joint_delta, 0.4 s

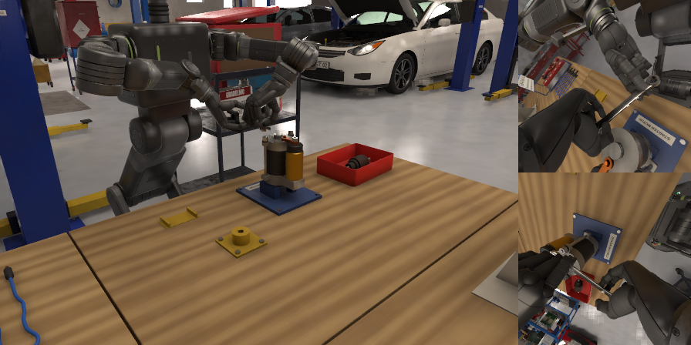R joints 92 29 -105 140 -147 62 67, 343 57 1021, 54 83 -12, 3 -16 -99, 19, tips 15 30 125, 23 64 125, 6 64 125, -10 40 66, -21 39 59. L joints 85 24 -81 85 116 -80 -65, 427 15 1007, 2 1 -100, 54 84 2, 3, tips 18 -33 107, 18 -58 108, 6 -45 64, -10 -42 57, -22 -41 52. Torso joints 323. Base. Camera 1147 -740 1312, -64 66 -39, 72 69 -2

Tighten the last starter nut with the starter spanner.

R497503499504496502501499t500501500i500499500m500499500r500500500l500500500 L500500500501500500500497t499498498i501504498m500500500r500500500l500500500 B500500500
